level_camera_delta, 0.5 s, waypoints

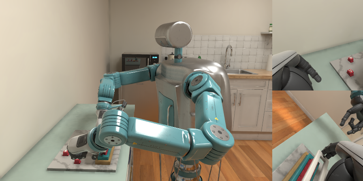R -132 424 837, -8 100 -1, -3 -1 -100, 96, tips 15 -25 116, 21 118 116, 4 119 117. L -150 359 623, 2 82 58, 100 0 -4, 16, tips 15 -25 125, 15 -69 126, 7 -43 74. Base. Camera 490, 0 23 97, 100 -1 0

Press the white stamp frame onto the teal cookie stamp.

R510505504500500499500t500512505i499490504m500497501 L500500500500500500499t500500500i500500500m500500500 B500500500
